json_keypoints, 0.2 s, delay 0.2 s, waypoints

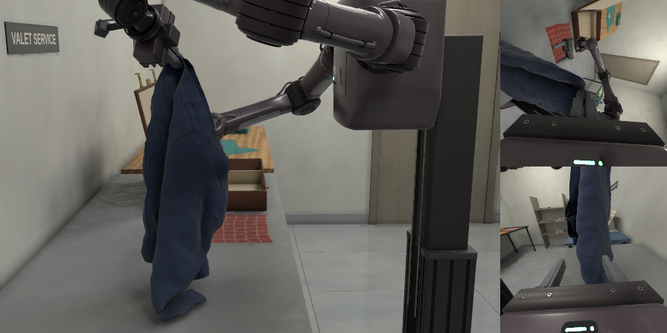R 444 -155 244, -1 99 -12, 100 1 1, 70. L 484 66 540, -34 -80 -50, -15 -47 87, 3. Base. Camera 346 1251 571, -1 -98 -21, -100 1 0
{"right": {"points": [445.9, -273.7, 258.5, 399.1, -155.2, 244.1, 489.6, -153.9, 244.8]}, "left": {"points": [524.5, 161.6, 599.9, 482.3, 60.0, 550.5, 485.9, 71.0, 530.3]}, "base": [0.0, 0.0, 0.000]}

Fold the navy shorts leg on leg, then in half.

{"right": {"points": [429.2, -267.5, 261.3, 383.4, -148.8, 245.4, 473.8, -148.3, 246.2]}, "left": {"points": [540.1, 154.2, 600.3, 476.7, 65.4, 549.3, 482.0, 74.1, 531.6]}, "base": [0.3, 0.5, 0.000]}
